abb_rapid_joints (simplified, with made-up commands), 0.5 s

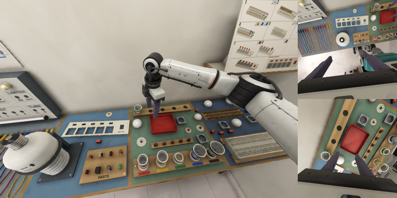R joints 83 18 -80 81 -98 97 -47, 502 -62 136, -1 -1 -100, -94 -34 1, 66. L joints 10 124 31 107 -41 112 -146, 268 350 450, 0 0 -100, 0 -100 0, 128. Torso joints 375. Base. Head -6 43. Camera 152 -8 549, 73 -7 -68, -10 -99 0
T_ROB_R: MoveAbsJ [82.7,17.6,-80.4,81.4,-97.8,96.7,-47.3], v10, fine, tool0;
T_ROB_R: g_MoveTo 65.7;
T_ROB_L: MoveAbsJ [10.2,124.1,30.6,107.5,-41.3,112.0,-145.8], v10, fine, tool0;
T_ROB_L: g_MoveTo 128.0;
Set_torso [375.1];
Set_base [0.0,0.0,0.0];
Set_head [-5.8,43.0];

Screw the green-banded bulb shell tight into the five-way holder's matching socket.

T_ROB_R: MoveAbsJ [84.8,-0.2,-84.0,50.1,-98.0,91.5,-113.1], v300, fine, tool0;
Set_base [-0.1,0.0,0.0];
